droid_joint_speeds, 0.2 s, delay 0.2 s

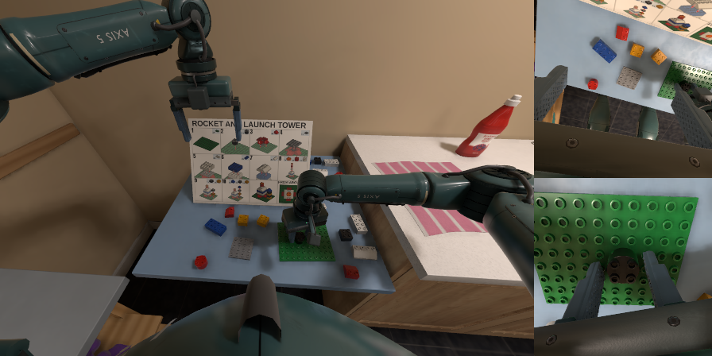R joints 77 35 -97 110 -106 80 -117, 395 -109 827, 1 0 -100, -23 97 0, 42. L joints 112 26 -93 81 -72 100 -124, 499 116 1110, 0 0 -100, 0 -100 0, 110. Torso joints 380. Base. Head -2 42. Camera 113 -2 1315, 75 -2 -66, -3 -100 0

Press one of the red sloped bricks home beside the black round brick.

[0.17, 0.08, 0.12, 0.16, 0.19, 0.17, 0.06, 0.59, 0.00, 0.00, 0.00, 0.00, 0.00, 0.00, 0.00, 0.00, 0.000, 0.000, 0.000, 0.00, 0.00, 0.00]
